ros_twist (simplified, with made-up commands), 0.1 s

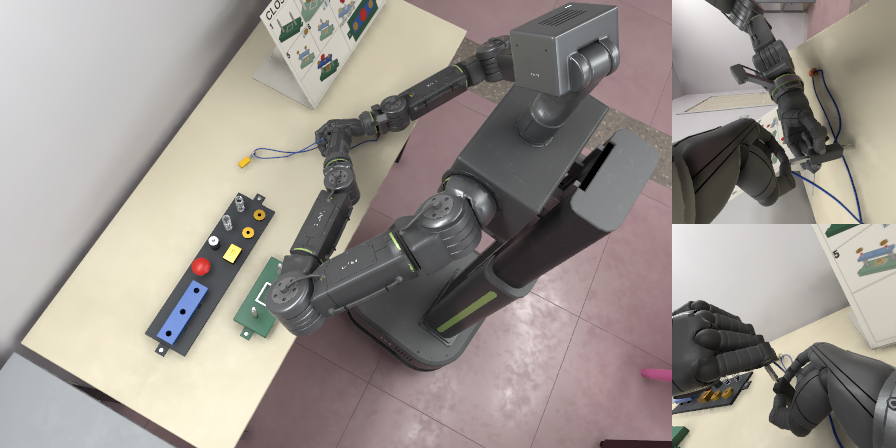R 421 84 49, -7 95 -29, 100 8 1, 7, tips 13 25 91, 15 51 92, 6 38 53, -9 37 47, -18 35 43. L 429 78 92, 79 -10 -61, -1 98 -18, 0, tips 14 -34 90, 16 -44 92, 6 -38 52, -8 -36 47, -19 -36 42. Base. Camera 80 643 1292, 15 -32 -94, -79 -60 8

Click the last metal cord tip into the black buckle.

right_twist: {linear: {x: 0.000, y: 0.000, z: 0.000}, angular: {x: 0.00, y: 0.00, z: 0.00}}
right_gripper: {position: 0.000}
right_thumb: {thumb_x: 0.000, thumb_y: 0.000, thumb_z: 0.000}
right_index: {index_x: 0.000, index_y: 0.000, index_z: 0.000}
right_middle: {middle_x: 0.000, middle_y: 0.000, middle_z: 0.000}
right_ring: {ring_x: 0.000, ring_y: 0.000, ring_z: 0.000}
right_little: {little_x: 0.000, little_y: 0.000, little_z: 0.000}
left_twist: {linear: {x: -0.001, y: -0.001, z: -0.005}, angular: {x: 0.00, y: 0.00, z: 0.00}}
left_gripper: {position: 0.000}
left_thumb: {thumb_x: 0.000, thumb_y: 0.000, thumb_z: 0.000}
left_index: {index_x: 0.000, index_y: 0.000, index_z: 0.000}
left_middle: {middle_x: 0.000, middle_y: 0.000, middle_z: 0.000}
left_ring: {ring_x: 0.000, ring_y: 0.000, ring_z: 0.000}
left_little: {little_x: 0.000, little_y: 0.000, little_z: 0.000}
cmd_vel: {linear: {x: 0.000, y: 0.000}, angular: {z: 0.00}}
